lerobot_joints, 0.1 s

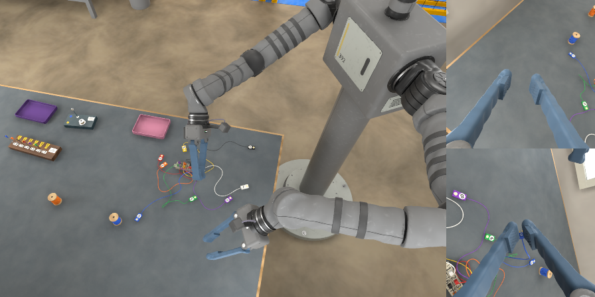R joints 57 0 -40 68 83 -84 103, 674 147 160, 25 70 -67, 50 50 71, 6. L joints 101 64 -111 100 -136 45 39, 701 380 192, 76 -7 -65, -9 -100 0, 30. Camera 730 610 1016, -16 -52 -84, -95 31 -2
{"right_j1.pos": 57.1, "right_j2.pos": -0.4, "right_j3.pos": -39.6, "right_j4.pos": 68.2, "right_j5.pos": 82.8, "right_j6.pos": -84.3, "right_j7.pos": 103.0, "right_grip.pos": 5, "left_j1.pos": 100.7, "left_j2.pos": 63.8, "left_j3.pos": -110.9, "left_j4.pos": 99.8, "left_j5.pos": -136.4, "left_j6.pos": 44.9, "left_j7.pos": 39.2, "left_grip.pos": 24}

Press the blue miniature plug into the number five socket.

{"right_j1.pos": 58.3, "right_j2.pos": 1.1, "right_j3.pos": -41.1, "right_j4.pos": 69.4, "right_j5.pos": 83.4, "right_j6.pos": -87.2, "right_j7.pos": 95.6, "right_grip.pos": 3, "left_j1.pos": 100.7, "left_j2.pos": 63.8, "left_j3.pos": -110.9, "left_j4.pos": 99.8, "left_j5.pos": -136.5, "left_j6.pos": 45.0, "left_j7.pos": 39.3, "left_grip.pos": 24}
